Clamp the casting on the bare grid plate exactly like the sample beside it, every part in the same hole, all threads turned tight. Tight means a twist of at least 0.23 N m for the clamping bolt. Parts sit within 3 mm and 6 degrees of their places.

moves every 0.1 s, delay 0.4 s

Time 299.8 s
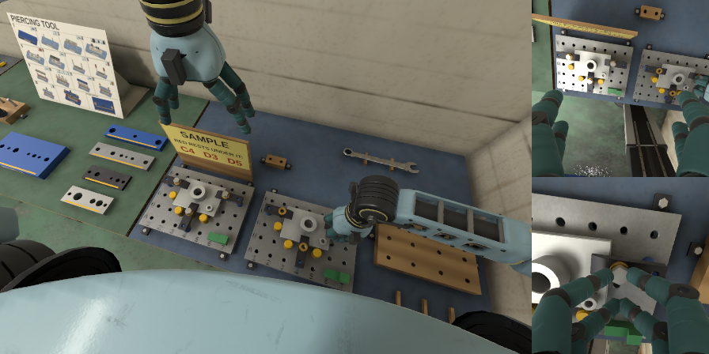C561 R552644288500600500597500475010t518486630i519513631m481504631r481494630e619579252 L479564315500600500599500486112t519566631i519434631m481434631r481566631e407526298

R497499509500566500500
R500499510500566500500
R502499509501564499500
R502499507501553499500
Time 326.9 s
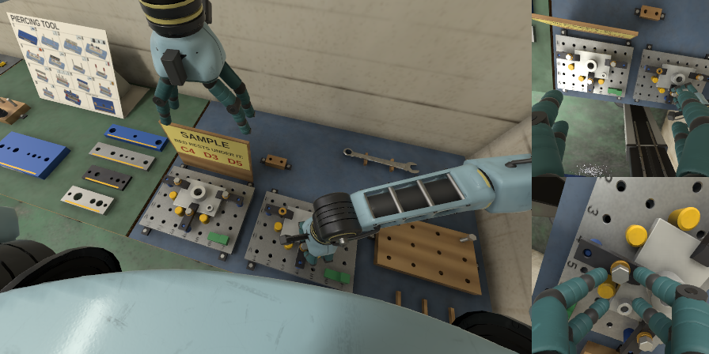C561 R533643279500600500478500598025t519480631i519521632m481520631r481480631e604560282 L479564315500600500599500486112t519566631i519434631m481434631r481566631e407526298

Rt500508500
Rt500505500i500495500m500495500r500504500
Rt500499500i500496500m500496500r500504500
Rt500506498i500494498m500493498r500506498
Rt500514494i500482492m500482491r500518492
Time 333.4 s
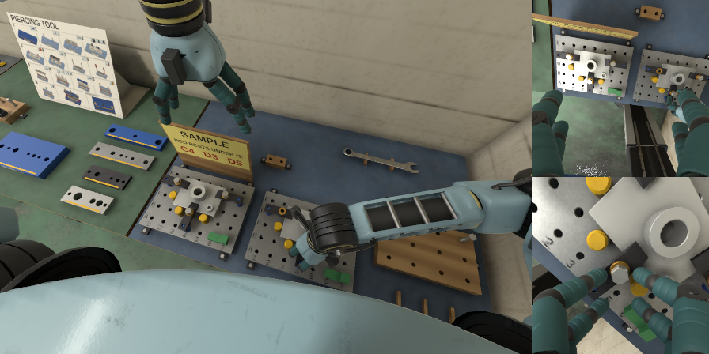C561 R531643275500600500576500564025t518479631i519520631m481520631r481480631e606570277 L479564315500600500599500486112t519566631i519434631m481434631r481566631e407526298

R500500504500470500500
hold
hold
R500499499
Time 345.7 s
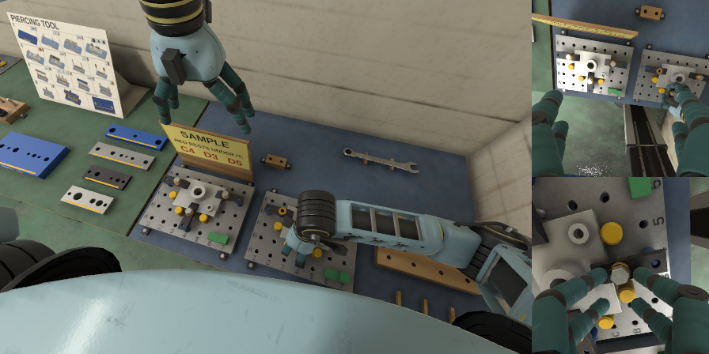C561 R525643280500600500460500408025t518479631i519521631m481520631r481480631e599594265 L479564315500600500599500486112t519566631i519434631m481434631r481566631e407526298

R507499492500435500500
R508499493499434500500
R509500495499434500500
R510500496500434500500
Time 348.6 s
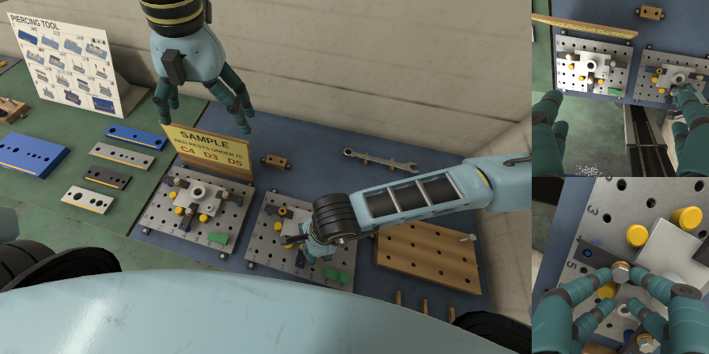C561 R533644279500600500481500598015t518485631i519517632m481513631r481487631e604560282 L479564315500600500599500486112t519566631i519434631m481434631r481566631e407526298

R500500497500514500500t500519491i500470484m500481489r500519489
R500500494500536500500i500471484r500518489
R499500491500554500500i500471485m500482490r500517490
R498500490500562500500t500518492i500473486m500484491r500516491e504517492
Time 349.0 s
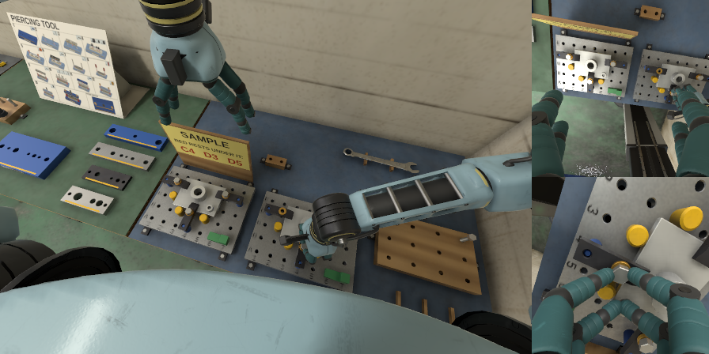C561 R533644279500600500481500598010t518487631i519514631m481505627r481495627e603560282 L479564315500600500599500486112t519566631i519434631m481434631r481566631e407526298

R496500490500563500500
R494500491500564500500t500517492r500515491
R493500493500564500500
R492500494500564500500
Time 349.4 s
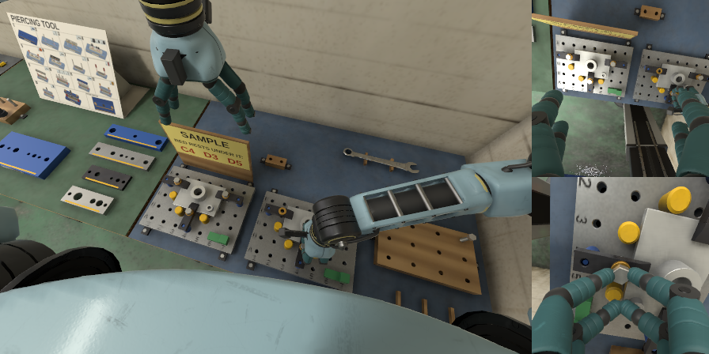C561 R533644278500600500516500599010t518487630i519514631m481505627r481495627e605563281 L479564315500600500599500486112t519566631i519434631m481434631r481566631e407526298

R492500496501564500500
R491500497501564500500
R491500499500564500500
R491500501500564500500
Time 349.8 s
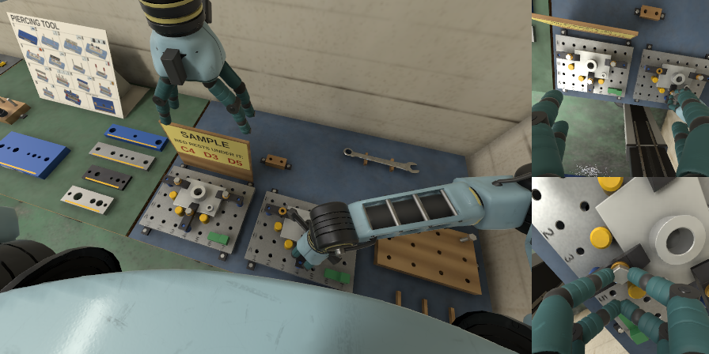C561 R531644275500600500581500558011t518487631i519514631m481506627r481495627e605571278 L479564315500600500599500486112t519566631i519434631m481434631r481566631e407526298

R492500503500564500500
R493500505501564500500
R495500504501550500500
R498500502501529500500
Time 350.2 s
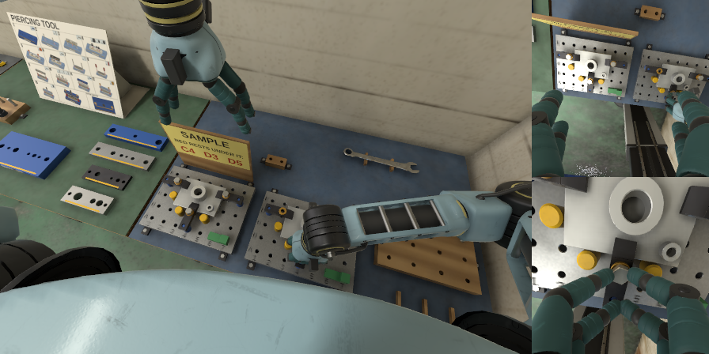C561 R528644274500600500598500483010t518487631i519514631m481506627r481495627e603579275 L479564315500600500599500486112t519566631i519434631m481434631r481566631e407526298

hold
hold
hold
Rt501517493i500475488m500485492r500515492
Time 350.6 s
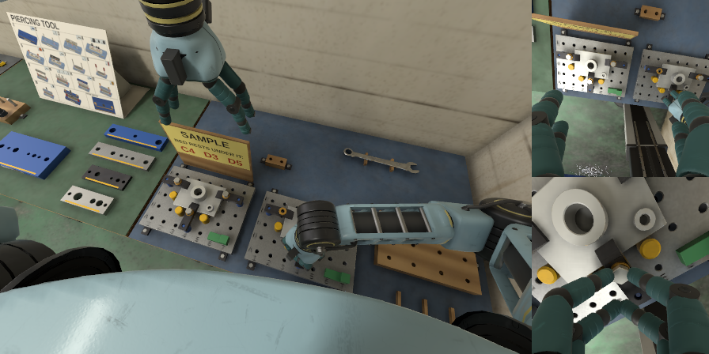C561 R525644276500600500560500420010t518487631i519514631m481506627r481495627e601586271 L479564315500600500599500486112t519566631i519434631m481434631r481566631e407526298

Rt500508497i500487495m500493497r500507497
Rt500499500i500501500m500501500r500499500
Rt500498500i500502500m500502500r500498500
Rt500496500i500504500m500504500r500496500
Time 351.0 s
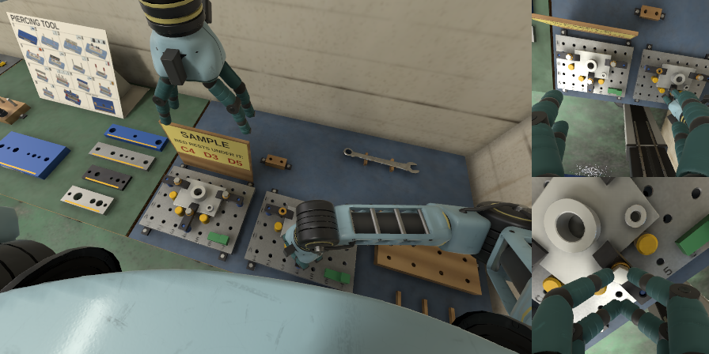C561 R525644276500600500552500414010t518487631i519514631m481506627r481495627e601587271 L479564315500600500599500486112t519566631i519434631m481434631r481566631e407526298

Rt500495500i500506500m500508501r500492501
Rt500494500i500505500m500510502r500490502
Rt500497500i500503500m500509502r500490502
Rm500507502r500493502
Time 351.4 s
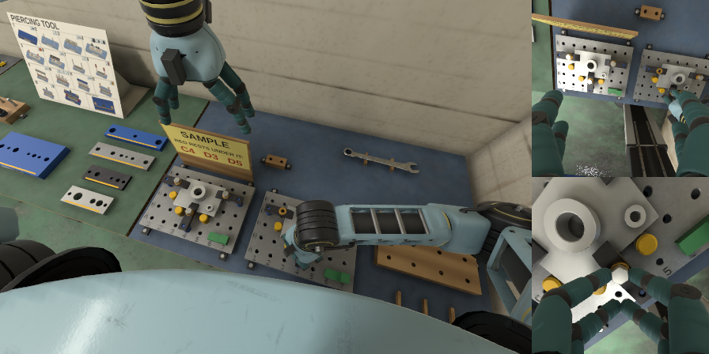C561 R525644276500600500552500415015t518484631i519516631m481508628r481493628e601587271 L479564315500600500599500486112t519566631i519434631m481434631r481566631e407526298

R501499497500487500500
R503499495500467500500r500497501
R506500494500449500500
R508500494500442500500e507478511
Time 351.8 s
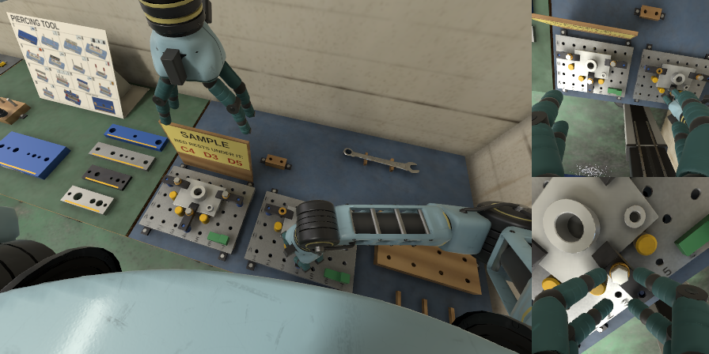C561 R525644276500600500552500414025t518479631i519521631m481517630r481483630e601587271 L479564315500600500599500486112t519566631i519434631m481434631r481566631e407526298

R509500495500440500500
R509499496499439500500
R509499498499439500500
R509500500500439500500
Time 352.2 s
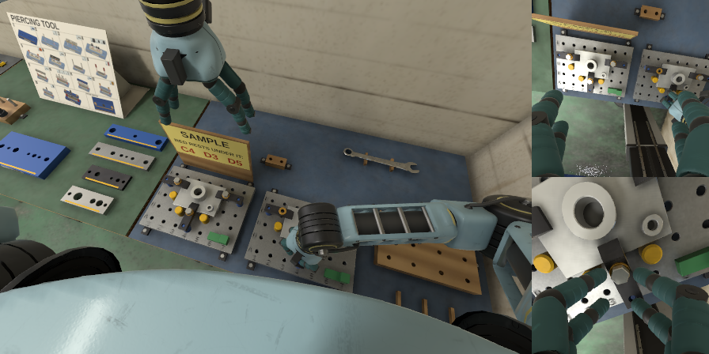C561 R526644275500600500582500443025t518479631i519521631m481520631r481480631e602584272 L479564315500600500599500486112t519566631i519434631m481434631r481566631e407526298

R509500502500440500500
R509500504500440500500
R508499505500440500500
R506499506500440500500
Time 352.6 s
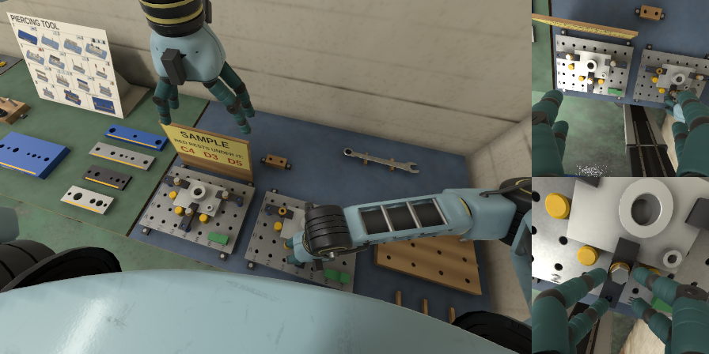C561 R529644274500600500599500516025t518479631i519521631m481520631r481480631e604576276 L479564315500600500599500486112t519566631i519434631m481434631r481566631e407526298

R504499505500452500500
R502500503500472500500
hold
hold
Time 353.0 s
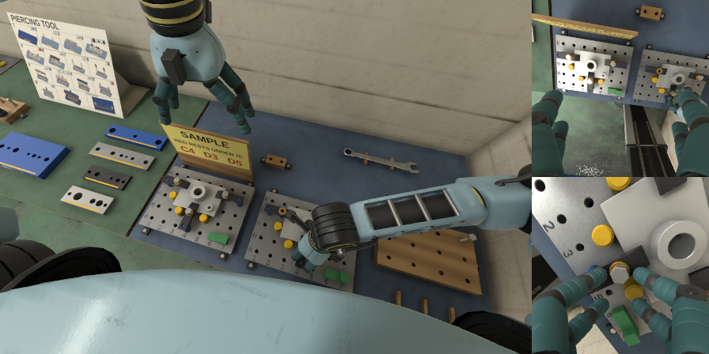C561 R532644276500600500562500579025t518479631i519521631m481520631r481480631e605569278 L479564315500600500599500486112t519566631i519434631m481434631r481566631e407526298

hold
Rt500501500i500498500r500501500
Rt500505500i500495500m500496500r500505500
Ri500495500
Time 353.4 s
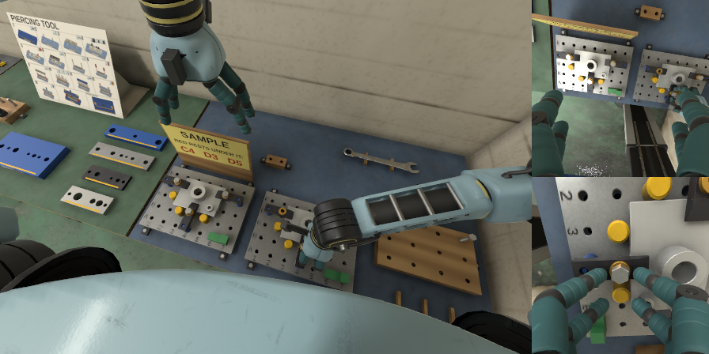C561 R533644277500600500532500595025t518479631i519521631m481520631r481480631e606565280 L479564315500600500599500486112t519566631i519434631m481434631r481566631e407526298

Rt500505500i500495500m500496500
Rt500505500i500495500m500496500r500505500
Rt500505500i500495500m500496500
Rt501500500i500499500m500496501r500504501
Rm500496500r500505500
R500500499t500499499m500496500r500505500
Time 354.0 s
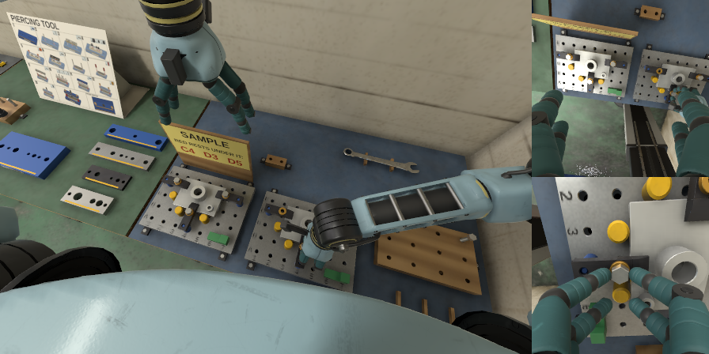C561 R533644277500600500532500595016t518484631i519516631m481517631r481484631e605565280 L479564315500600500599500486112t519566631i519434631m481434631r481566631e407526298

Rm500495500r500506500
Rm500495500r500505500
Rm500495500r500504500
Rt500501500i500497499m500499499r500502499
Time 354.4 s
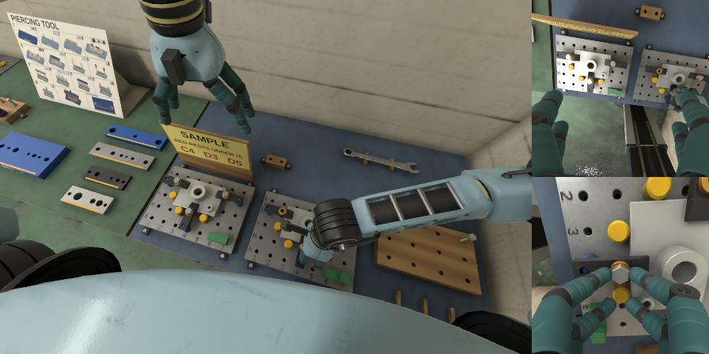C561 R533644277500600500532500595015t519484632i519516632m481512631r481488631e605565280 L479564315500600500599500486112t519566631i519434631m481434631r481566631e407526298

Rt500510496i500483493m500486493r500514492
Rt500518492i500471485m500475484r500526483
Rt500522489i500465479m500469479r500531478
Rm500470479
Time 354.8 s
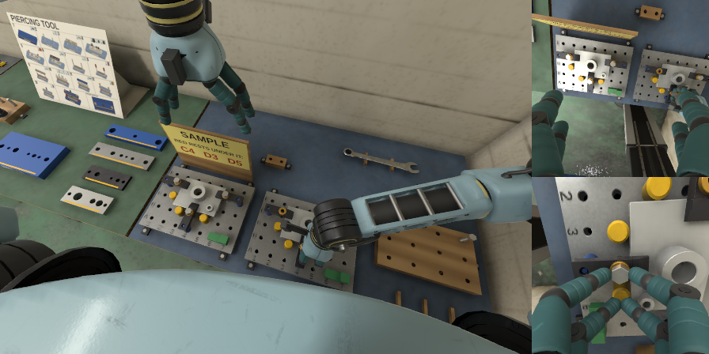C561 R533644277500600500532500595015t518484631i519516632m481508631r481493632e605565280 L479564315500600500599500486112t519566631i519434631m481434631r481566631e407526298

R499499497500513500500
R497499494500532500500e499509497
R495499492500549500500e499513496
R494499492500556500500
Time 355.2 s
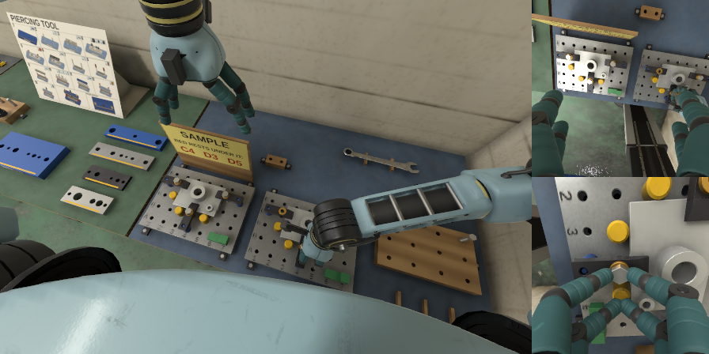C561 R533644277500600500532500595010t518486630i519513631m481506630r481496630e605565279 L479564315500600500599500486112t519566631i519434631m481434631r481566631e407526297

R493499493500558500500
R492499495500559500500
R491499496500559500500
R491499498500559500500
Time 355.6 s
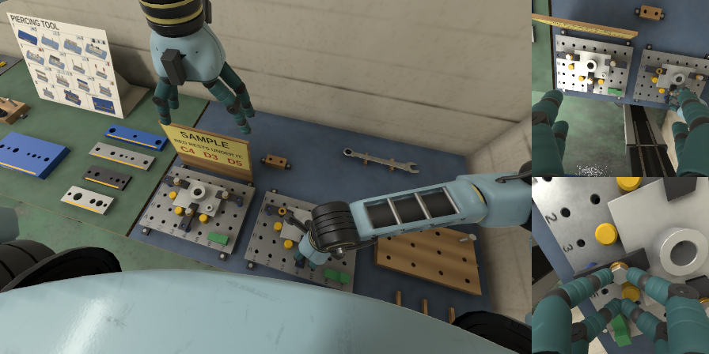C561 R532644275500600500567500574010t518486630i519513631m481506630r481496630e605568279 L479564315500600500599500486112t519566631i519434631m481434631r481566631e407526298

R491499500501559500500
R491499501501559500500
R493499502501551500500
R495499502501539500500
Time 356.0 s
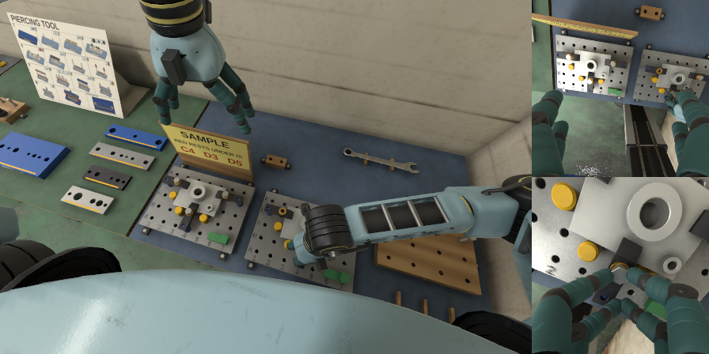C561 R529644274500600500599500510010t518486630i519513631m481506630r481496630e604575276 L479564315500600500599500486112t519566631i519434631m481434631r481566631e407526298

R496499502501529500500
R497499501500524500500
R498499502500523501500
R498499501500522500500
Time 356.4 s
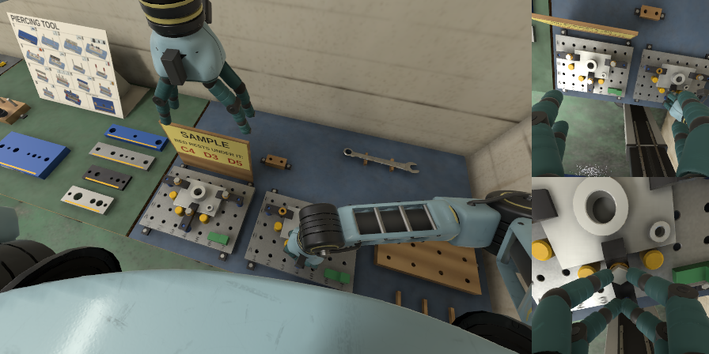C561 R526644275500600500584499445010t518486630i519513631m481506630r481496630e602582273 L479564315500600500599500486112t519566631i519434631m481434631r481566631e407526298

R498499502501522500500
R498499502501522500500
R498499502501523500500
R498499502500523500500
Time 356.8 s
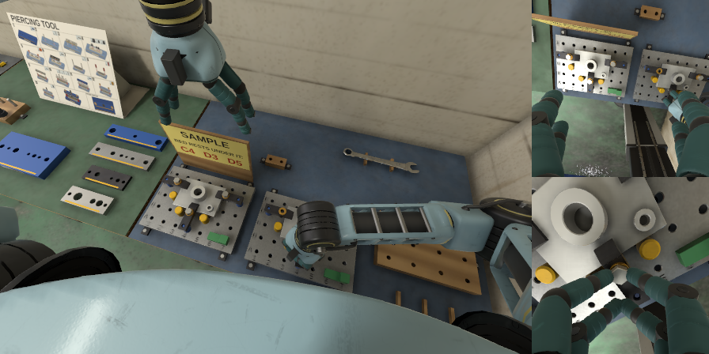C561 R525644276500600499563500423010t517486630i519513631m481506630r481496630e601586272 L479564315500600500599500486112t519566631i519434631m481434631r481566631e407526298

R499499501500518500500
R499499501500511500500
Ri499467479
R500499499i499467479
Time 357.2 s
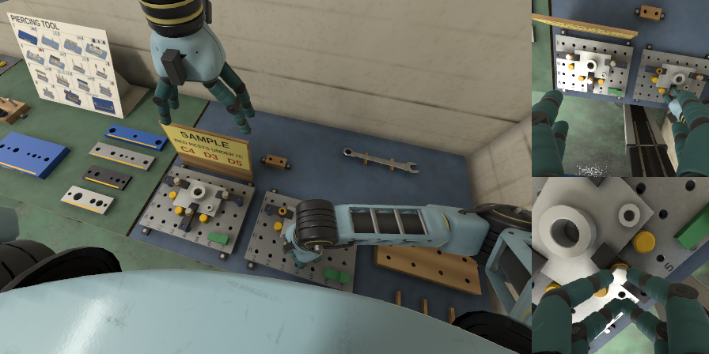C561 R524644277500600500540500408010t517486630i519513631m481506630r481496630e600588270 L479564315500600500599500486112t519566631i519434631m481434631r481566631e407526298

Ri498467479
Rt502520490i498468480m500472480r500528480
Rt501510496i499483492m500485492r500515492
Rt500499500i500501500m500501500r500499500
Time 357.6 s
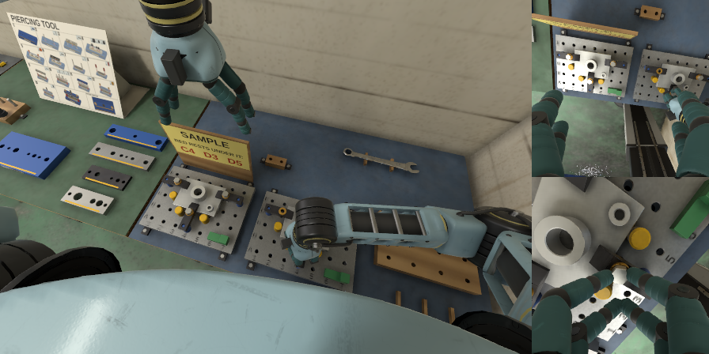C561 R524644277500600500529500404011t517486630i519513631m481506630r481496630e600589269 L479564315500600500599500486112t519566631i519434631m481434631r481566631e407526298

Rt500498500i500502500m500503500r500498500
Rt500496500i500504500m500504500r500496500
Rt501492500i500507499m500512500r500486500
Rt501490500i500507499m500512500
Rt502495501i500504500m500510501r500488501
Rt501501500
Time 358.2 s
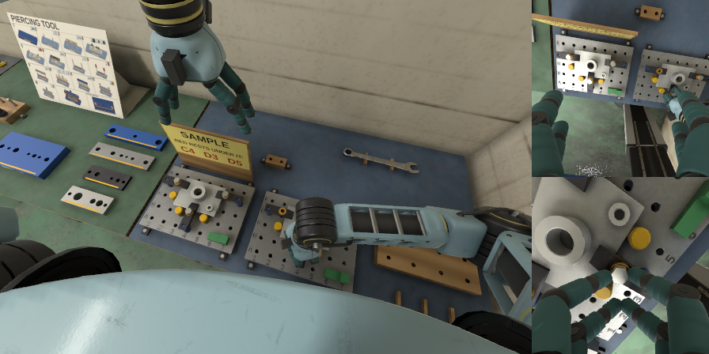C561 R524644277500600500528500404015t516484630i519515631m481508630r481494630e600589269 L479564315500600500599500486112t519566631i519434631m481434631r481566631e407526298

R501493499
R503484499500499500500t500503500m500502500
R515478502500492500500m500501500r500499500
R532480504500483500500
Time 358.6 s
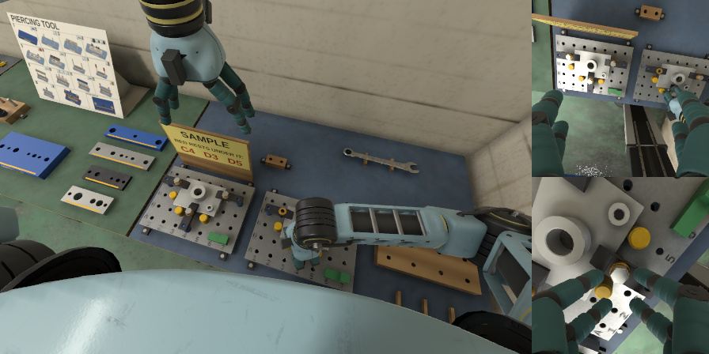C561 R524644277500600500528500404030t518475630i519522631m481519631r481482631e600589269 L479564315500600500599500486112t519566631i519434631m481434631r481566631e407526298

R549486507500476500500
R560492508500471500500
R565497508500469500500
R567499508500467499500
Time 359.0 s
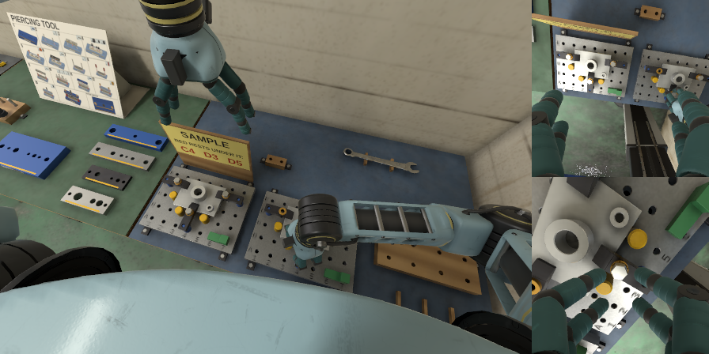C561 R526639277500600500530500405027t518479631i519522631m481521631r481479631e602587269 L479564315500600500599500486112t519566631i519434631m481434631r481566631e407526298

R568500508500467499500
R568500507500467499500
R568500506500467500500
R569500504500467500500
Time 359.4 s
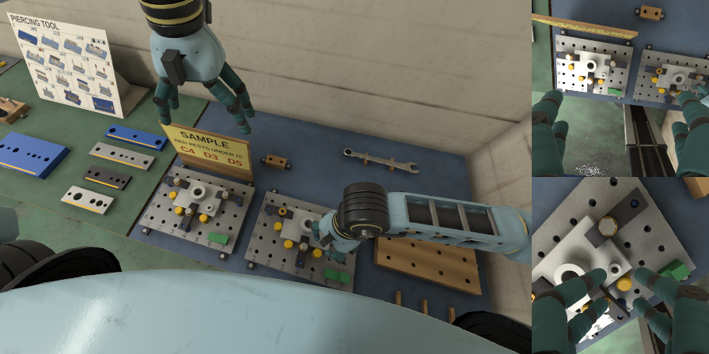C561 R545636280499600500560500420026t518479631i519522631m481521631r481479631e618575259 L479564315500600500599500486112t519566631i519434631m481434631r481566631e407526298

R569500502501467500500
R570500501501467499500
R570500500501466499500
R570500499500466499500
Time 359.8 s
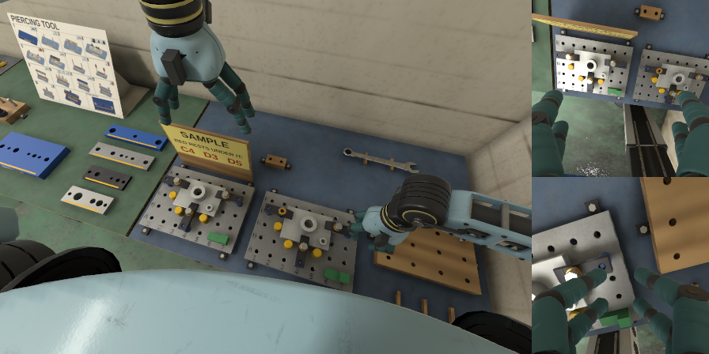C561 R570636284500600500587500450026t518479631i519522631m481521631r481479631e629561240 L479564315500600500599500486112t519566631i519434631m481434631r481566631e407526298

R569500498500466499500
R569500497500467499500
R569500496500467499500e498493485
R569500494500467499500e499497490
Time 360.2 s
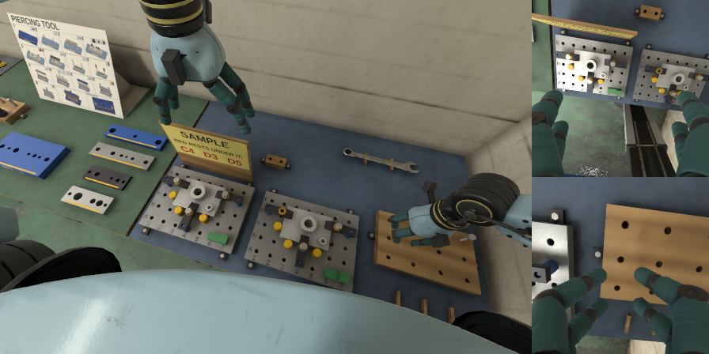C561 R595636285499600500599501489026t518479631i519522631m481521631r481479631e631551224 L479564315500600500599500486112t519566631i519434631m481434631r481566631e407526298

R566502494501468499500e500502495
R561505495501470500500e500503502
R549510496500476499500
R533514497500483499500
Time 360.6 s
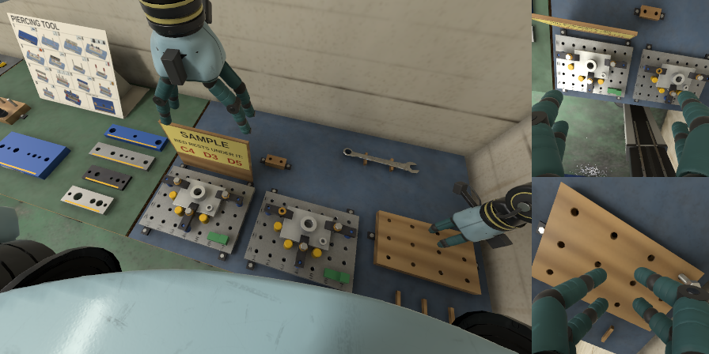C561 R620637284499600500595501530026t518479631i519522631m481521631r481479631e630547217 L479564315500600500599500486112t519566631i519434631m481434631r481566631e407526298

R517512498500490499500
hold
hold
hold
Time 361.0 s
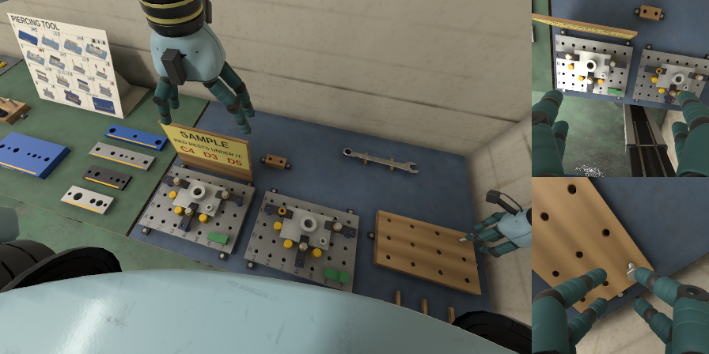C561 R642639283499600500578501562026t518479631i519522631m481521631r481479631e630547216 L479564315500600500599500486112t519566631i519434631m481434631r481566631e406526298

hold
hold
hold
hold
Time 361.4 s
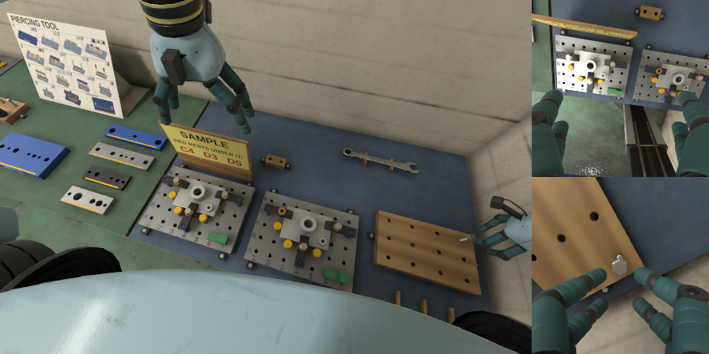C561 R647642282499600500573501569026t518479631i519522631m481521631r481479631e630548218 L479564315500600500599500486112t519566631i519434631m481434631r481566631e406526298

R498499500
hold
hold
hold
R498504499
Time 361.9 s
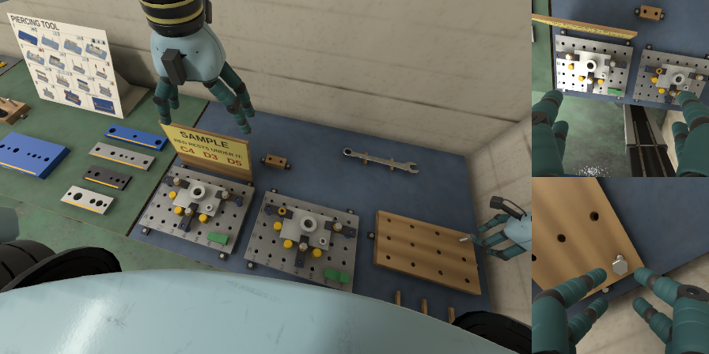C561 R647642282500600500573500569026t518479631i519522631m481521631r481479631e630548218 L479564315500600500599500486112t519566631i519434631m481434631r481566631e406526298

R498509499
R498513499
R499512499
R499507500
hold
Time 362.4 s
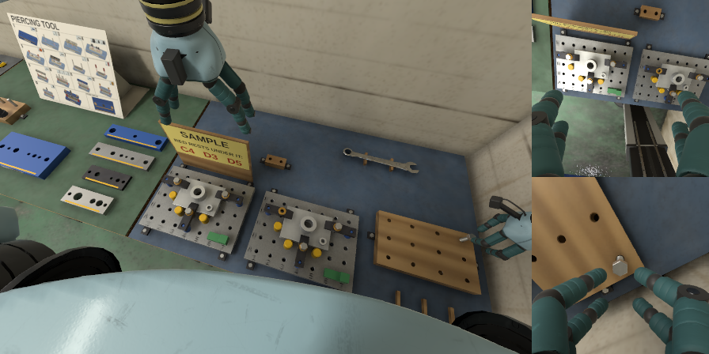C561 R647642283500600500573500569026t518479631i519522631m481521631r481479631e630549218 L479564315500600500599500486112t519566631i519434631m481434631r481566631e406526298

R499500499
hold
hold
Rt500504500i500495500m500495500r500505500
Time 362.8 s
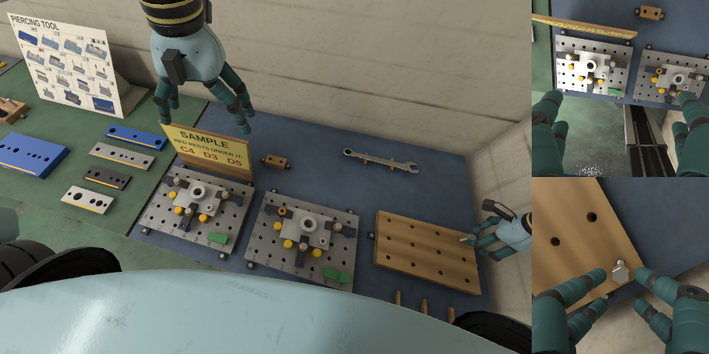C561 R647647283500600500573500569026t518479631i519522631m481521631r481479631e630550220 L479564315500600500599500486112t519566631i519434631m481434631r481566631e406526298

hold
Rt500504500i500495500m500495500r500505500
Rt500504500i500495500m500495500r500505500
Rt500504500i500495500m500495500r500505500
Rt500504500i500495500m500495500r500505500
Rt501500500i500498500m500499500r500501500
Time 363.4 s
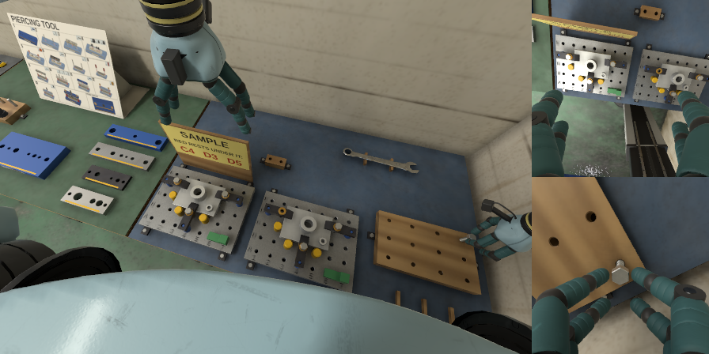C561 R647647283500600500573500569019t518482631i519518631m481518631r481482631e630550220 L479564315500600500599500486112t519566631i519434631m481434631r481566631e406526298

Rt500508497i500486494m500488495r500512495
Rt500516492i500474486m500477487r500523487
Rt500522488i500467480m500471481r500529481
Rt500521489i500469481m500477485r500523485
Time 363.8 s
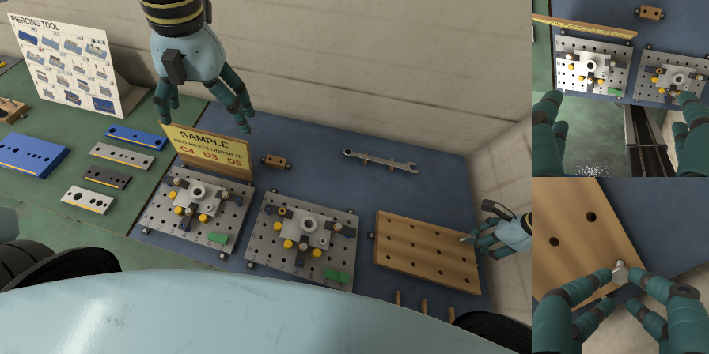C561 R647647283500600500573500569014t518485631i519515632m481512631r481487631e630550220 L479564315500600500599500486112t519566631i519434631m481434631r481566631e406526298

Rt500521490i500467480m500476485r500524485
R498492499
R498480499
R496471500500499499500
